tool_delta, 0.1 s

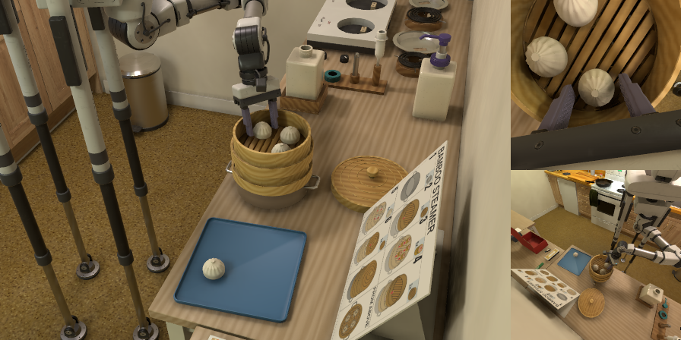R -5 813 1151, 12 96 -26, -90 0 -44, 60. Base. Camera 972, -2 64 77, 100 3 0

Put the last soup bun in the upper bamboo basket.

R503500491 B500500500
